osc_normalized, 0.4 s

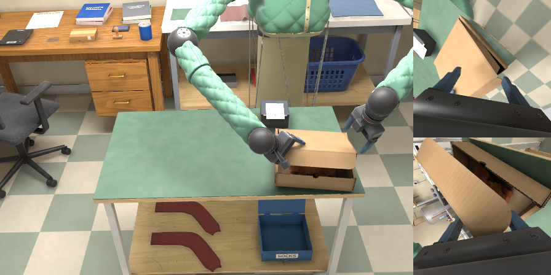R 854 -91 127, -44 63 -64, 28 -58 -77, 84. L 884 109 210, -31 -16 -94, 85 39 -35, 92. Base. Camera 2058 -354 1165, -78 -3 -62, -1 100 -4

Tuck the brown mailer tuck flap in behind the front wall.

[0.000, -0.002, 0.000, 0.000, 0.000, 0.000, -0.47, 0.021, -0.150, -0.043, 0.030, -0.224, -0.335, -0.67, 0.000, 0.000, 0.000]
